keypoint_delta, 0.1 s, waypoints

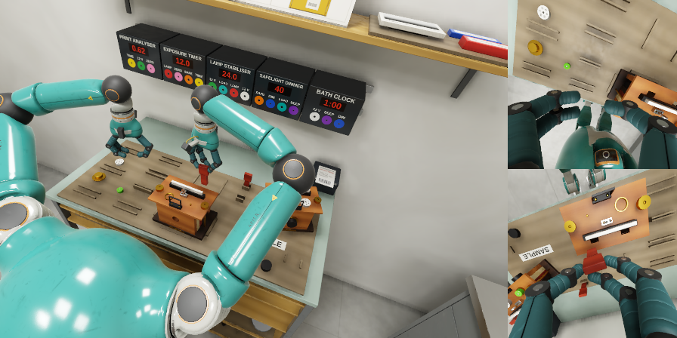R -78 576 612, 1 100 1, -83 0 56, 14, tips 0 -19 145, 12 24 147, -12 0 143. L -318 602 654, 0 100 0, 100 0 -3, 30, tips 0 24 129, 12 -23 130, -12 -23 130. Base. Camera 823, 9 68 73, 99 -13 0

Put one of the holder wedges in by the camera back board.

R487512492489501506511501492t500507498i500489497m500500500 L413488543504500500495500500t500500500i500500500m500501500 B500500500
